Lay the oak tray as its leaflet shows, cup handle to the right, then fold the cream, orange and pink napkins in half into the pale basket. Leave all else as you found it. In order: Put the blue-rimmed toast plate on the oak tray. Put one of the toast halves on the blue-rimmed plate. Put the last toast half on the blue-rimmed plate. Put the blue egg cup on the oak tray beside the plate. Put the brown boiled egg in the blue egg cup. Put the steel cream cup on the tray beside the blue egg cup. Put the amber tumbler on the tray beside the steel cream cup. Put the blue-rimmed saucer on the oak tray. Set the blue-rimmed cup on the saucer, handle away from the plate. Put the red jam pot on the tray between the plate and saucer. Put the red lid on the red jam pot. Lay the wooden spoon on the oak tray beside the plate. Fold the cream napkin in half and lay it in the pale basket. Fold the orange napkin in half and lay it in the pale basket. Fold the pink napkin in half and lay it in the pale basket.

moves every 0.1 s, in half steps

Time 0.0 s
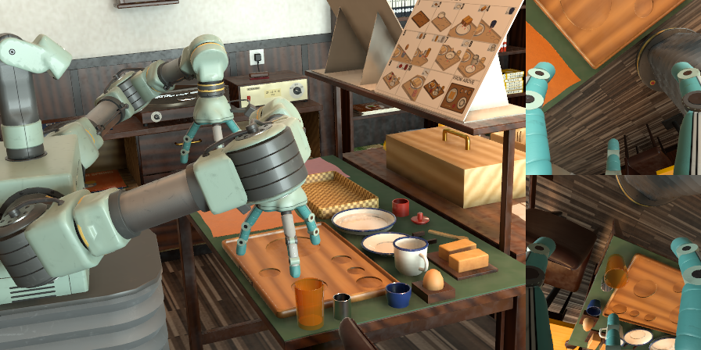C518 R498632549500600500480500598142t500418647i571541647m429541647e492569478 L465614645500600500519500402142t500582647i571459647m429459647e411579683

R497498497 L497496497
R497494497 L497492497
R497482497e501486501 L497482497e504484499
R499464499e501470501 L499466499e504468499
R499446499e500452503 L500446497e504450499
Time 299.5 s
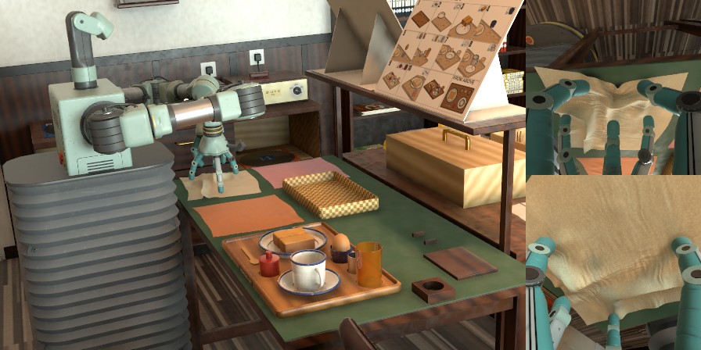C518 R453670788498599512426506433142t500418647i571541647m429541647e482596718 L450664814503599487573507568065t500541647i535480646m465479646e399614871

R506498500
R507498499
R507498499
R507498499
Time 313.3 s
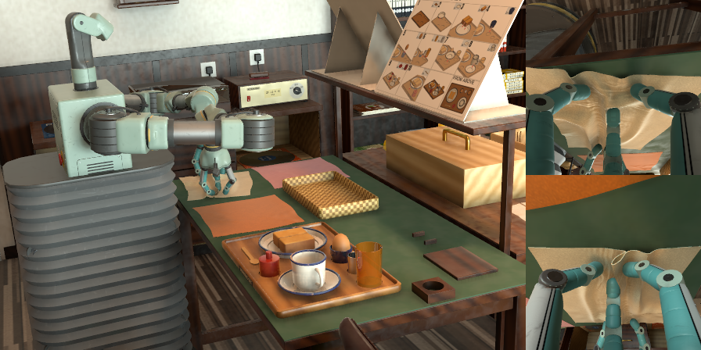C518 R456672766500596526410488543019t500478646i518511646m491505647e487610689 L451672808507597476575511565041t500532646i530477645m485492647e396623871

R493508493t500505500i496498500m505497500 L492512509m504502500
R494508494i497497500m504497500 Lm504503500
Rt500504500i497497500m504497500 L492512509m505503500
R494508494t500504500i496497500m505497499 L492512509m505503500
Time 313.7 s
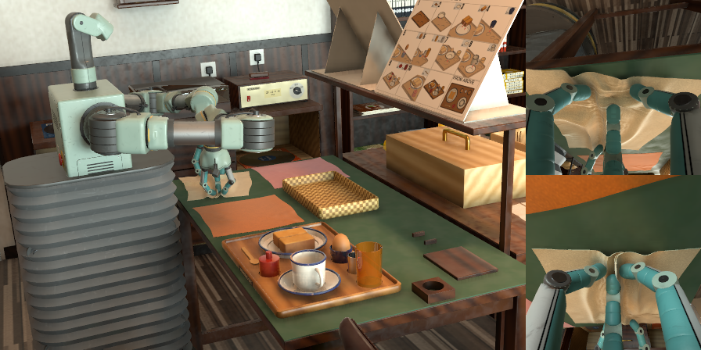C518 R456672766500596526411488543010t500482646i514508647m496502647e487610688 L450672809507597476575511565037t500531646i530478645m490494647e395623871

Rt500504500m505498500 Lm505503500
Rt500504500i496497500 Lm505503500
Rt500504500i496496500 Lm506503499
R494508497t500505500i496496500 Lm507504499
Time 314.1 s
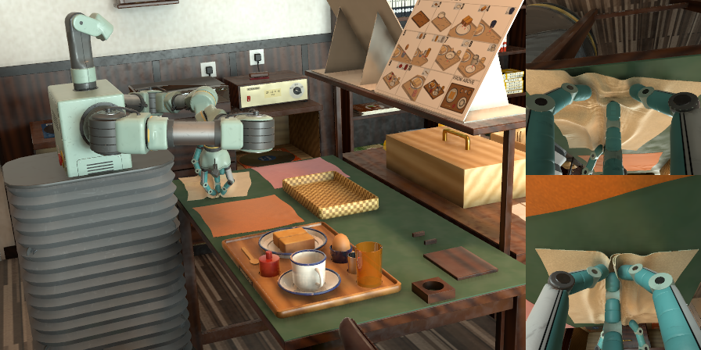C518 R456672765499596526411488543006t500485647i512508647m497501648e487610688 L450672809507597476575511565034t500531646i529478645m493496648e395623871

Rt500505500i497497500 Lm507504499
Rt500506500i500499499 Lt500495499i495508499m510507493
Rt500507496i490493494m512494492 L494512506t500481493i478517491m525515479
Rt500519488i474483481m528485477 Lt500469485i464525479m534520462
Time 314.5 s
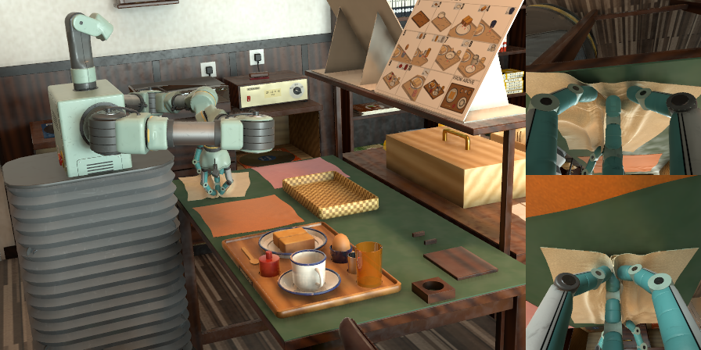C518 R455672765499596526411487543002t500489646i511507647m497501648e487610687 L450673810506597476574512566020t500521643i519488642m509505638e395623871

Rt500529478i462477465m538479459 Lt500469484i465523477m530517465
Rt500529478i460477461m540479455 Lt500483491i480512488m515508486
Ri462478462 Lt500494499i495506499m495497512
Rt500527480 Lt500499502i500504503m484491524
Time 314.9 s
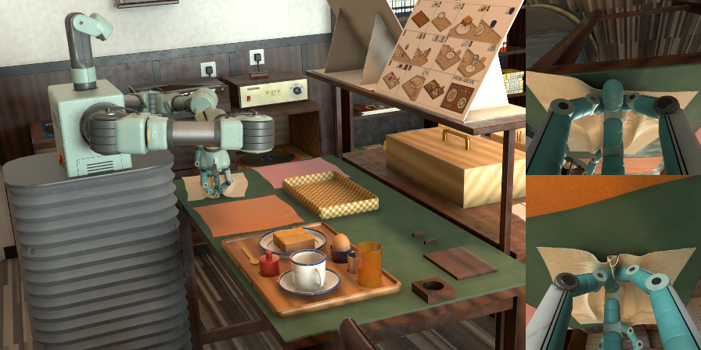C518 R455672765498597526411487543000t500493644i508505646m497499647e487610687 L449673810505597475574513566014t500508639i503494636m527515622e394624871

Lt500497502i501504503m484491520
Lt500494500i499505501m491495508
Lt500490497i494507497m501501498
Lt500486493i489511492m505503493
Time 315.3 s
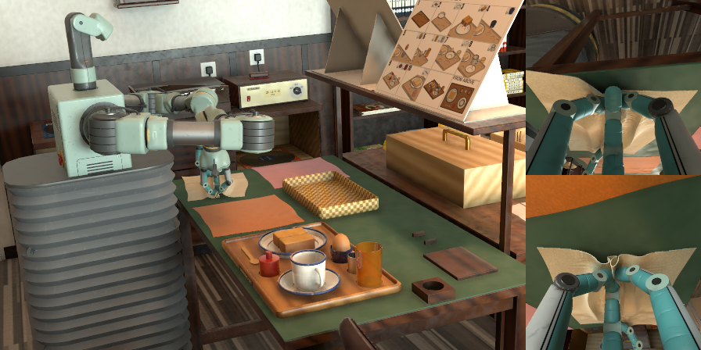C518 R455672765498597526411487543000t500493644i508506646m497500648e487610687 L449673810505597475574513566008t500507642i503493639m519511632e394624871

Lt500483490i485514488m508505490
Lt500480488i482516485m509505489
Lt500478485i479519481m508505491
Lt500477483i478520478
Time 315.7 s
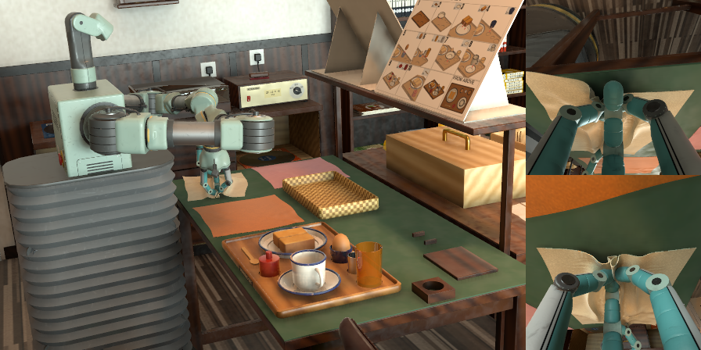C518 R455672765498597526411487543000t500493644i508506646m497500648e487610687 L449673810505597475574513566016t500497638i487498629m528516621e394624871

Lt500481486i489518486m501501500
Lt500490494i503507504m497498505
Lt500488492i501508503m498498503
Lt500487491i500508500m499499501
Lt500486490i499509497m500499500
Lt500486489i499510496
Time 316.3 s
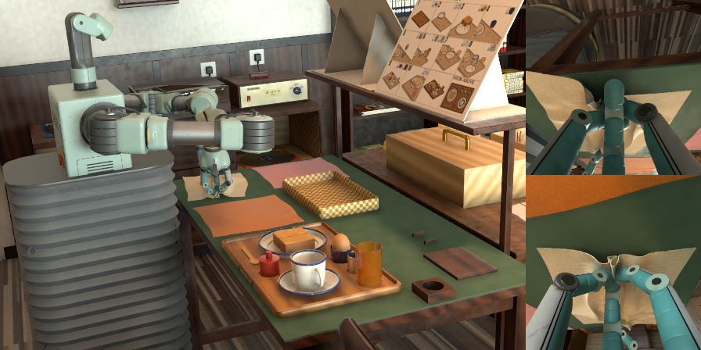C518 R455672765498597526411487543000t500493644i508506646m497500648e487610687 L449673810505597475574513566024t500492638i481502628m529517620e394624871

hold
hold
Lm499499501
Li499510495
Lm499499502
Lt500487488
Li499510496
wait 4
Lt500487489
hold
hold
R500502500 L499494499
R500498500 L499492499
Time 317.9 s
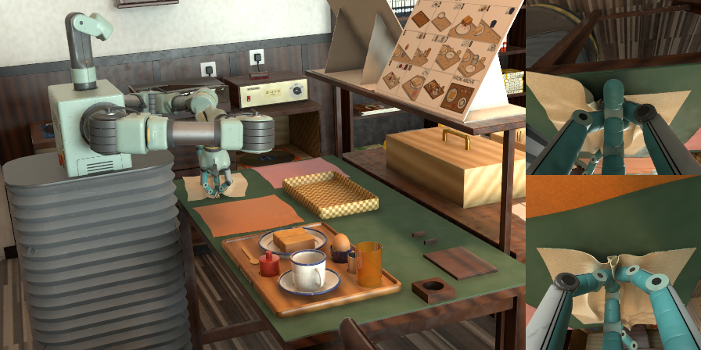C518 R455672765498597526411487543000t500493644i508506646m497500648e487610687 L449673810505597475574513566025t500492638i481502627m529517620e394624871

hold
L499494499
hold
R499498499500500500500 L499498499t500487488
hold
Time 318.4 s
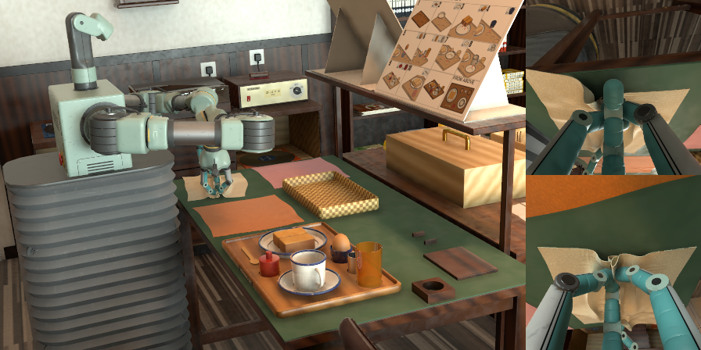C518 R455672765498597526411487543000t500493644i508506646m497500648e487610687 L449673810505597475574513566025t500491638i481501627m529517620e394623871

hold
hold
hold
hold
Rt500523484i467480469m537481462
Rt500518489i472483477m532484471
Rt500512493i479487485m526487480
Rt500511494i480487486m524488482
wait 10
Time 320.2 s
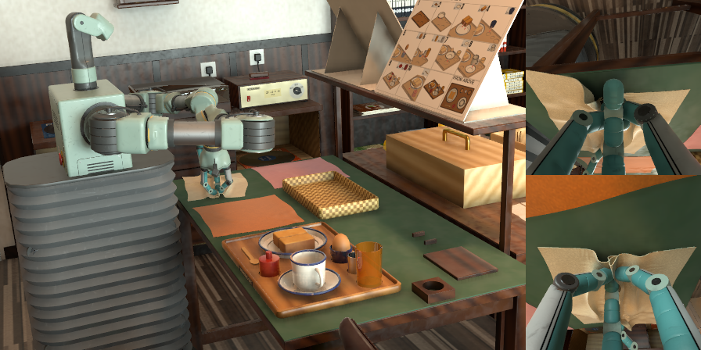C518 R455672765498597526411487543000t500492644i508506646m496500648e487610687 L449673810505597475574513566026t500491638i480502627m529517620e394623871

hold
Lt500488489
hold
hold
hold
hold
hold
hold
hold
hold
hold
Lt500487488
hold
hold
Lt500488489
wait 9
Lt500487489
hold
Lt500487488
hold
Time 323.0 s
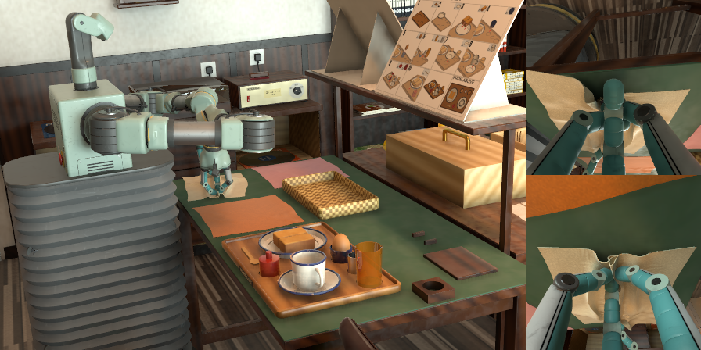C518 R455672765498597526411487543000t500492644i508506646m496500648e487610687 L449673810505597475574513566026t500491638i480502627m530517620e394623871

Lt500488489
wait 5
R499494499t500511494i481488487m523489483 L499492499t500490491i502509499m497498505
R497488497t500509496i484489490m521491486 L499486499t500493494i506506503m494496509
R497480497t500508497i486490491m519492488 L499480499t500495496i508505505m491495511
R497476497t500507497i487491492m518492489 L499474499t500497497i510504506m490494511
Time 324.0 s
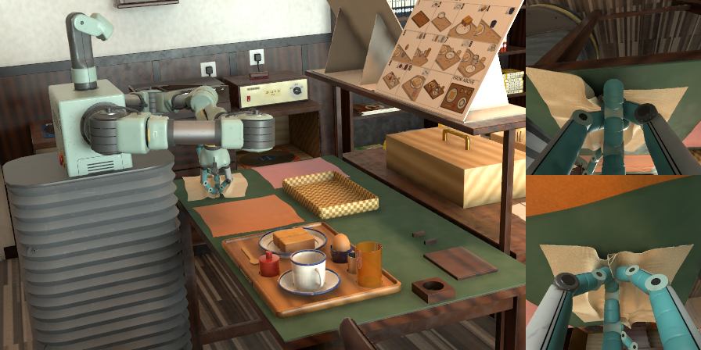C518 R455670765498597526411487543000t500491645i508506647m495500649e487610687 L449671810505597475574513566024t500492639i481501628m529517622e394623871

R499470499t500507497i488492492m517493489 L500470497t500497498i511503507m489493512
R499466499t500506497i488492493m516493490 L500464497t500498498i511503507m489493512
R499462499i489492493 L499462496i512502508m489493513
R499462499 L497462497t500498498m489493513
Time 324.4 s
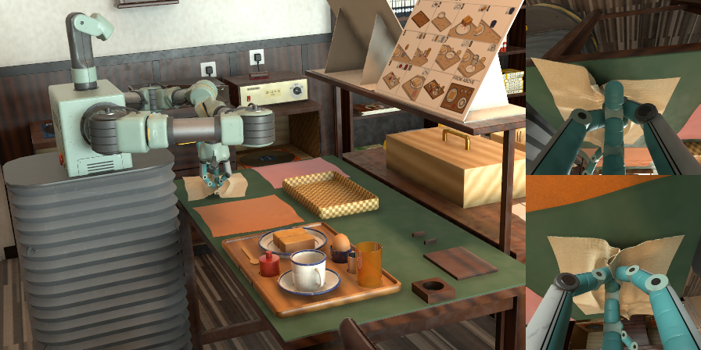C518 R455665765498597526411487543000t500491645i508506647m495500649e487606687 L450666810505597475574513566020t500494640i483501629m526516624e395620872

R499464499m515494490 L497464497t500514507i529492517m470482523
R499468499i490493494m515494491 L499468499
R499474499t500505498 L499474499
R499480499 L499478499
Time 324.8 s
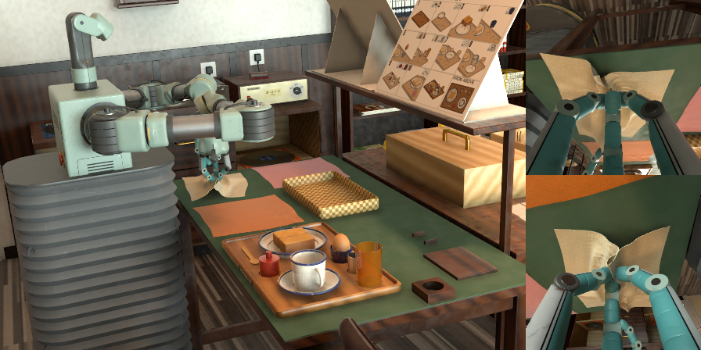C518 R455661765498597526411487543000t500491646i508506647m495500649e487603687 L449661810505597475574513566005t500507647i509493646m512506637e396617872

R499486499 Lt500499499i504501501m486493509
Rt500505497 Lt500498499i500502500m487493509
Li498503499m487494508
L500496497t500497498i496504498m489496507
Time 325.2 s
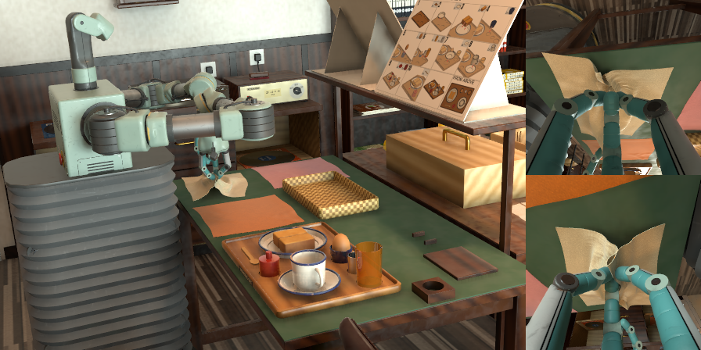C518 R455660765498597526411487543000t500491645i509506647m495500649e487602687 L449660810505597475574513566005t500507647i510492646m511504637e396617872

Lt500496498
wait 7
R500504497 L501498499
R500512497 L506498497501500499500t500502499i501502499m484493509
R503520497 L510500496503500497500t500514500i511497500m471486510
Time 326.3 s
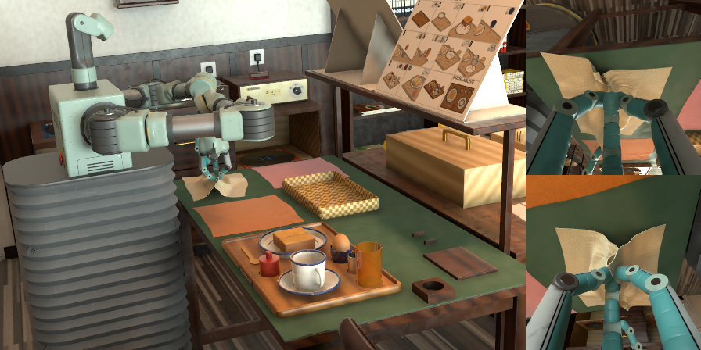C518 R455661765498597526411487543000t500491645i509506647m495500649e487603687 L450660810506597476574512566006t500509647i510491646m510503638e396617872

R503524497 L511500494t500519499i518492500m466483509
R504526499 L513500493503500497500t500521499i517493500m465482507
R503524500 L514500491503500497500t500516500
R503520500 L516500493504500496500i506497500
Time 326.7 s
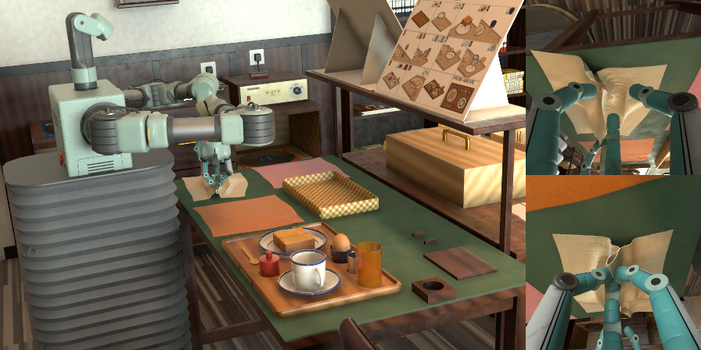C518 R456665765498597525411487543000t500491645i509506647m495500649e487606687 L452661809507597477574510566046t500532646i528484647m474485647e398617871

R501516499 L516500493m495497500
L511500494t500501500
hold
R499500499
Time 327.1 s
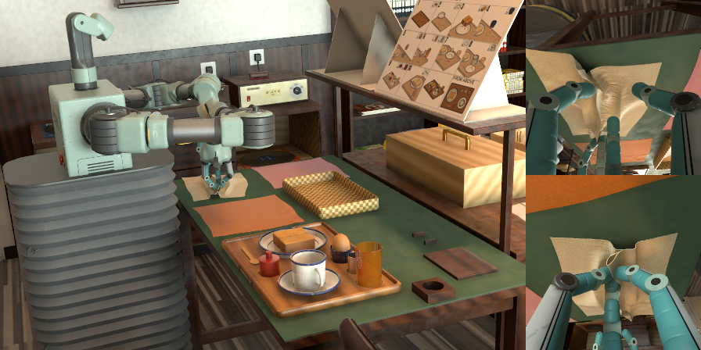C518 R456667765498597526411487543000t500491645i509506647m495500649e487607687 L455661809508597478575508566051t500534647i529483646m471483647e400617870

L499498499
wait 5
Ri491494494m514494491 L504498496501500499500
Rt500497500i498498497m504500496 L510500496503500497500
Rt500484501i512506499m487510498 L516500493504500496500
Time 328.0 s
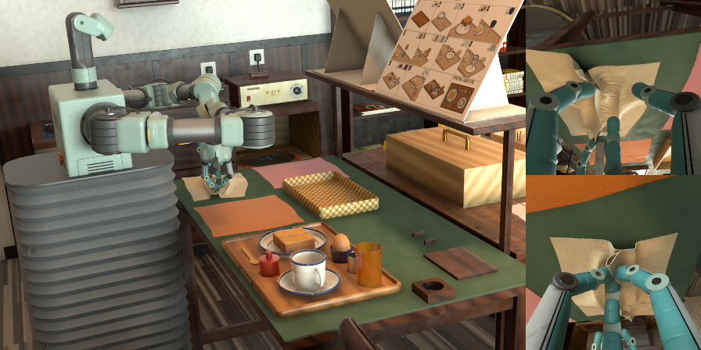C518 R456667765498597526411487543001t500490645i509506647m495500648e487607687 L455661809509597479575508566051t500534647i529483646m471483647e401617869

Rt500477501i520511500m476516498 L517500494504500496500
Rt500479502i521512501m474517499 L518500493504500496500
Rt500488501i514508501m482511500 L517500491
Ri506503500m492505500 L517502491504500496500
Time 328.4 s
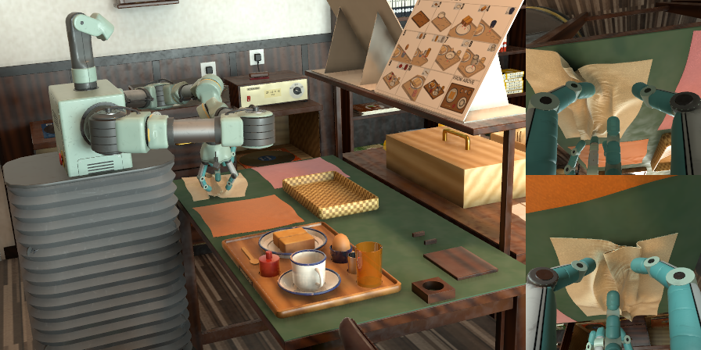C518 R456667765498597526411487543049t500467647i528516647m472516646e487607687 L458662808511598481575505566051t500534647i529483646m471483647e403617868

Rm498501500 L516502493
L517502494503500494500
L517500491503500494500
R499492499 L517500491
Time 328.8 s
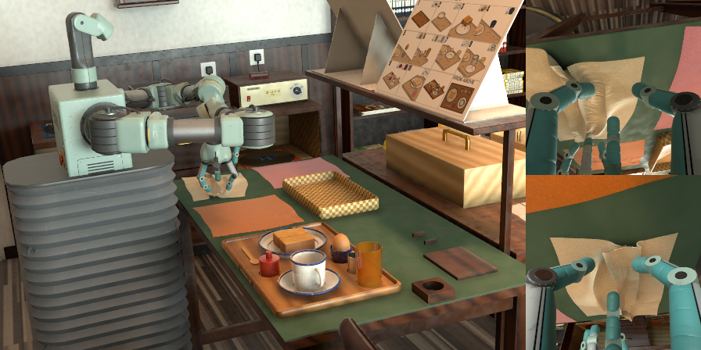C518 R456667765498597526411487543052t500466647i530517647m470517646e487607687 L462663807513598482575502566051t500534647i529483646m471483647e405617867

R501484499 L517500491504500496500
R504476499 L517500494504498496500
R507472501 L517500494
R511472503500500497500 L517500494504500496500
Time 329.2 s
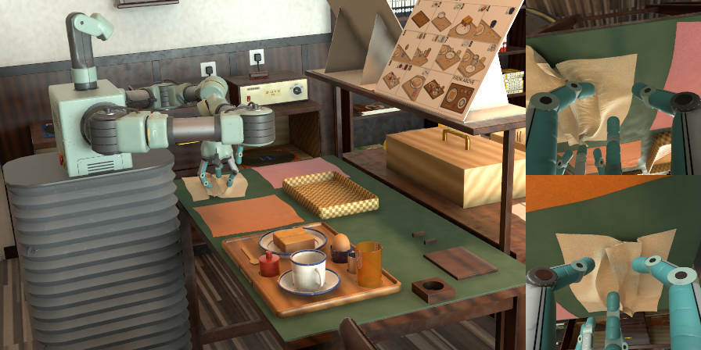C518 R457664765498597526411487543052t500466647i530517647m470517646e487606687 L465663806515598484574499567051t500534647i529483646m471483647e407617866

R517472506499498496500 L518502493504500496500
R526480508497496492500 L518502493504500496500
R530488510494496489500 L516502493
R534494511493494487500 L516500493503500497500
